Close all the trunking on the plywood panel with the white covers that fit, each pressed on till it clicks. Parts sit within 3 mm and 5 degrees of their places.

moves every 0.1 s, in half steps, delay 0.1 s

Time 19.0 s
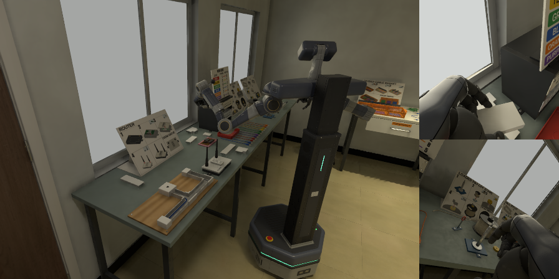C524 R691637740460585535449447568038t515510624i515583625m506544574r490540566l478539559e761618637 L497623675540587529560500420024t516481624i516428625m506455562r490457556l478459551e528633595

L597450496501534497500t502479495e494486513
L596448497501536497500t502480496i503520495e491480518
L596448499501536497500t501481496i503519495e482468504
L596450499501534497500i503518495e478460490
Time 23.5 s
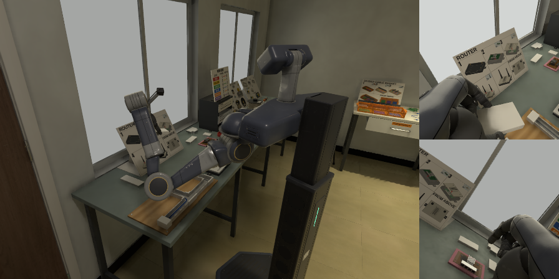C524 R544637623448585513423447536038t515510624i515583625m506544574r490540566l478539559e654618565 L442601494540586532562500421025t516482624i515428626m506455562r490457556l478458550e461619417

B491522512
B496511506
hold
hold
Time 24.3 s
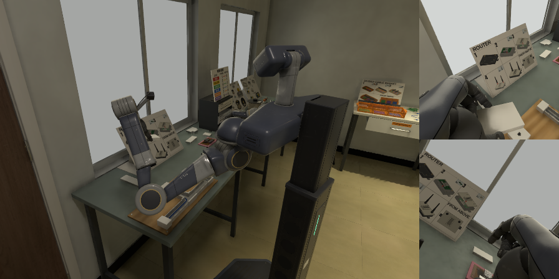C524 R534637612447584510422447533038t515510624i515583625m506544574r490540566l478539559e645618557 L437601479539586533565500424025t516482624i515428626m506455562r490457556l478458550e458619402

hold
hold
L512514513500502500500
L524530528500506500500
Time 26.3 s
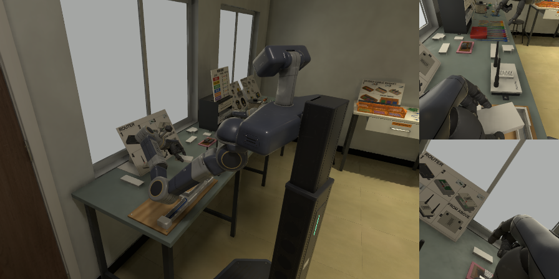C524 R534637612448585510422447533038t515510624i515583625m506544574r490540566l478539559e645618557 L471649524561578488479501402025t516481624i514429625m506455562r490457556l478458551e461637439

L541560556499532496500e507480580
L540564554499528496500t502478495i504522494e512480578
L535566545499516498500t501479495i503521494e520492563
L527564533500506500500e522502543
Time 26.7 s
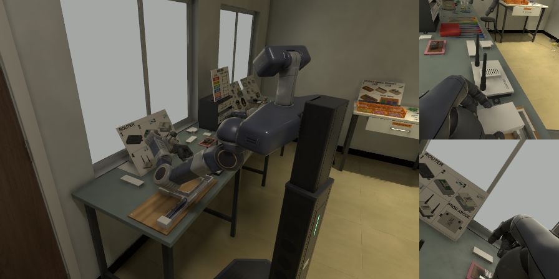C524 R534637612448584510422447533038t515510624i515583625m506544574r490540566l478539559e645618557 L480662536559576472456501410025t516481624i515429625m506455562r490457556l478458551e463634456

L516554516t501478495
L505540503
L499522498t501480496i503519495
Lt500488498i502512498
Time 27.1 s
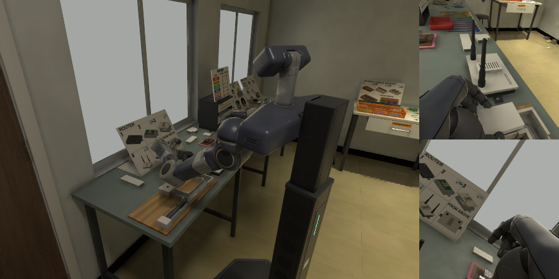C524 R534637612447584510422447533038t515510624i515583625m506544574r490540566l478539559e645618557 L484675541559575470453501412025t516482624i514429625m506455562r490457556l478458551e467635463

Lt500490498i502510498
hold
hold
Lt501487498i501512497
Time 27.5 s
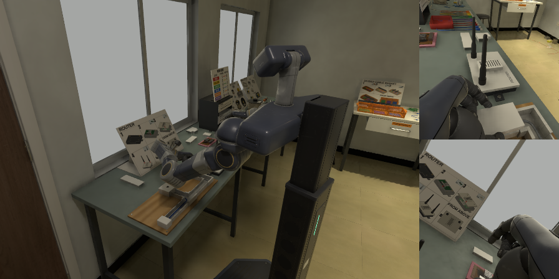C524 R534637612447584510422447533038t515510624i515583625m506544574r490540566l478539559e645618557 L483676541558575470454501411026t515482624i515428625m506455562r490457556l478458551e467635463

L501498496t501484498i501514497
L500498494t501483497i501515496
hold
Lt501484497i502515497
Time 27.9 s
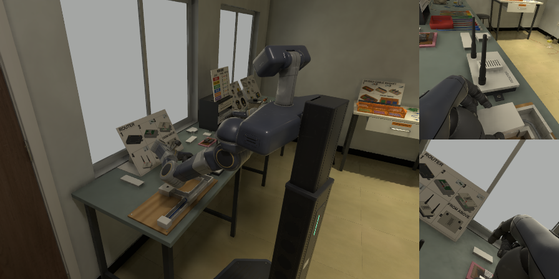C524 R534637612447584510422447533038t515510624i515583625m506544574r490540566l478539559e645618557 L483676540558576470454501411025t515482624i514428625m506455562r490457556l478458551e467636462

L499498498
hold
L501498497503502501500t501485498i502514497
L501498497506502506500
L501498497507502510500t501486498i502513497
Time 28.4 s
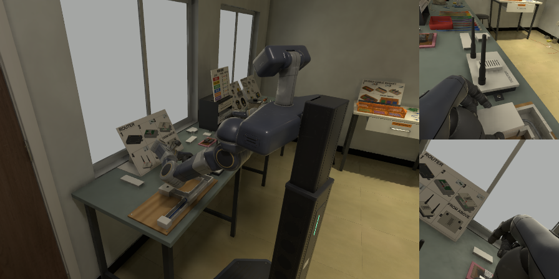C524 R534637612447584510422447533038t515510624i515583625m506544574r490540566l478539559e645618557 L483675540557576471453501412025t515482624i514428625m506455562r490457556l478458551e467636462

L501498497508502512500
L504498499508502512500t501487498
L502498499507502510500i502512498
L501500497504500507500t501488498
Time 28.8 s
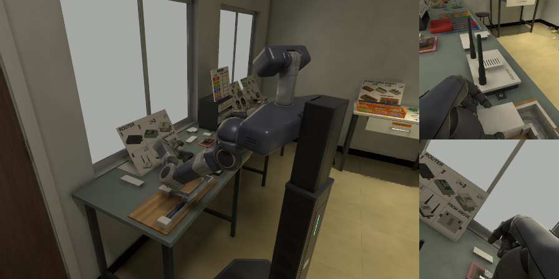C524 R534637612447584510422447533038t515510624i515583625m506544574r490540566l478539559e645618557 L483676541550583475452502413025t515482625i515428625m506455562r490457556l478458551e467637460

L501508497
L501514497
L501514496
L503508495
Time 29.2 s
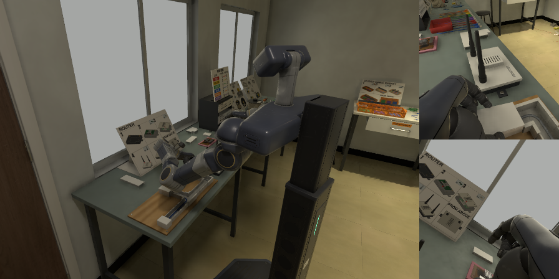C524 R534637612447584510422447533038t515510624i515583625m506544574r490540566l478539559e645618557 L483678541548584476452502412025t515482625i515428625m506455562r490457556l478458551e467638459

L504504494
L504504494
L503506497499500496500
L501506497
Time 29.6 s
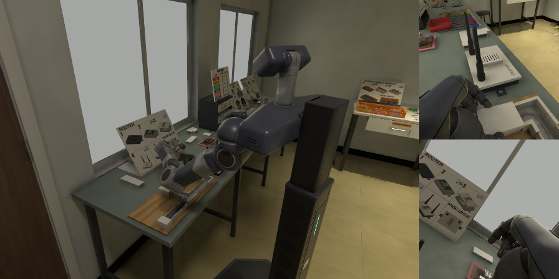C524 R534637612447584510422447533038t515510624i515583625m506544574r490540566l478539559e645618557 L484679540548584476452502412025t515482624i515428625m506455562r490457556l478458551e468639458

L499506498t501487498i502513497
L499506498t501484497i502516496
L499504498t501488498i501512497
L499502498
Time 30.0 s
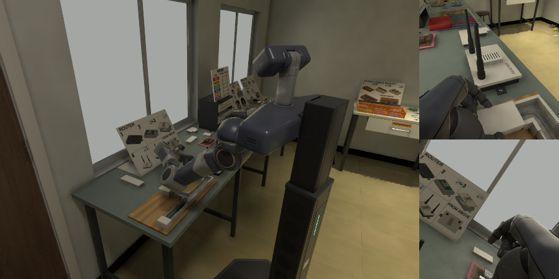C524 R534637612447584510422447533038t515510624i515583625m506544574r490540566l478539559e645618557 L484681540550583475452503412025t515482624i515428625m506455562r490457556l478458551e468639459

Lt501487498
L499500498t501486498i502513498
Li502514497
L499498498
